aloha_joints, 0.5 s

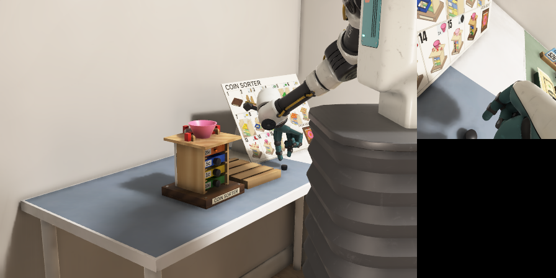R joints -25 61 58 37 -68 121, 72 -778 51, -3 -2 -100, -71 -70 3, 17, tips 15 24 125, 15 70 125, 7 44 74, -10 41 66, -21 39 59. Torso joints 443. Base. Camera 349 850 516, -1 -97 -24, -100 2 -1
[-0.434, 1.060, 1.005, 0.651, -1.189, 2.118, 0.18, 0.015, 0.024, 0.125, 0.015, 0.070, 0.125, 0.007, 0.044, 0.074, -0.010, 0.041, 0.066, -0.021, 0.039, 0.059, 0.443, 0.000, 0.000, 0.000]

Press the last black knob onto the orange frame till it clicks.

[-0.313, 0.982, 0.901, 0.542, -1.185, 2.059, 0.18, 0.015, 0.024, 0.125, 0.015, 0.070, 0.125, 0.007, 0.044, 0.074, -0.010, 0.041, 0.065, -0.021, 0.040, 0.059, 0.443, 0.000, 0.000, 0.000]
